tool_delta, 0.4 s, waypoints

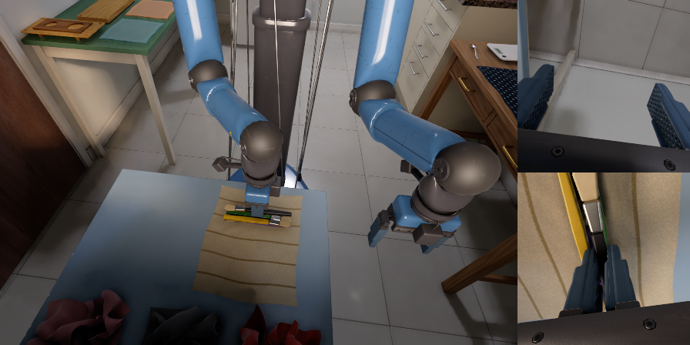R 14 569 368, 0 100 0, 11 0 99, 10. L 296 508 256, 0 100 0, 99 0 -12, 94. Base. Camera 727, 2 76 65, 100 -3 0

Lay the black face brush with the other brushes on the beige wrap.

R500500500500500501514 L500500500
